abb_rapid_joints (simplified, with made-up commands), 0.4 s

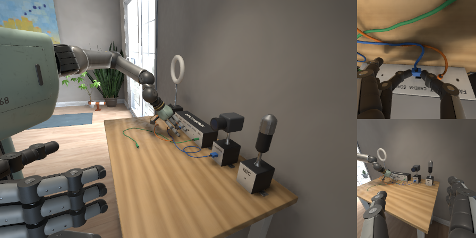R joints -15 37 46 139 -65 24 155, 420 -233 274, 56 82 -7, 83 -56 4, 126, tips 0 -75 145, 23 74 147, 0 74 147, -23 74 147. L joints 107 86 -123 124 -50 -40 50, 517 465 48, 59 25 -77, -41 91 -2, 15, tips 0 17 144, 23 -77 145, 0 -16 146, -23 -88 141. Torso joints 656. Base. Camera 581 -414 426, -6 93 -35, 99 9 6
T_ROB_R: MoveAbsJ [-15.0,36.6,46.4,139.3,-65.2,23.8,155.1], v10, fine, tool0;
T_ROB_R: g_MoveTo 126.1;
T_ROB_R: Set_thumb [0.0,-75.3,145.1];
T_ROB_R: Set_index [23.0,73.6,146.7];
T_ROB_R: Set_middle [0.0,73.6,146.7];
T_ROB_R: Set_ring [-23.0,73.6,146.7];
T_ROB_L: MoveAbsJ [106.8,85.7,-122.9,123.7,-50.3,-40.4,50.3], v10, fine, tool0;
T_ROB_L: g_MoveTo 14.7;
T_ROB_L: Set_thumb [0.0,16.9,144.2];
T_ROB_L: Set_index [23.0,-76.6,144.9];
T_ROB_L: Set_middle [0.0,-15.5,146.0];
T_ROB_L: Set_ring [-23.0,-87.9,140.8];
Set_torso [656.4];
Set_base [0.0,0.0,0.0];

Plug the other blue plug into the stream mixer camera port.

T_ROB_L: MoveAbsJ [106.5,86.3,-122.7,122.8,-48.1,-40.5,48.0], v30, fine, tool0;
T_ROB_L: g_MoveTo 0.0;
T_ROB_L: Set_thumb [0.0,-2.4,136.0];
T_ROB_L: Set_index [23.0,-76.7,144.8];
T_ROB_L: Set_middle [0.0,11.5,132.9];
T_ROB_L: Set_ring [-23.0,-88.4,140.4];
